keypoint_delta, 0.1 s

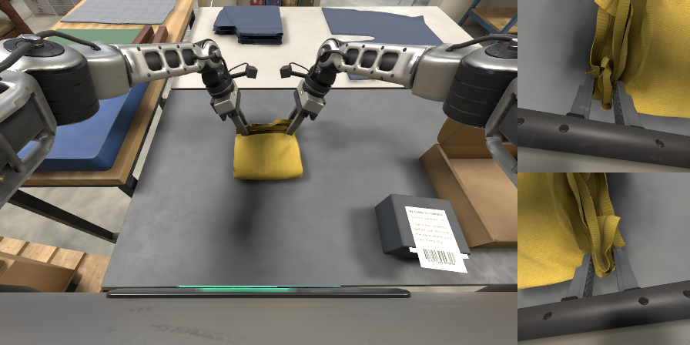R 93 444 435, -38 91 -16, 0 17 98, 26. L -44 444 433, 38 91 -16, 0 -17 -99, 26. Base. Head 0 58. Camera 464, 0 85 53, 100 0 0

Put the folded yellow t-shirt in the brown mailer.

R500500496500501506500499496 L500500497499501505499499497 B500500500 E500499
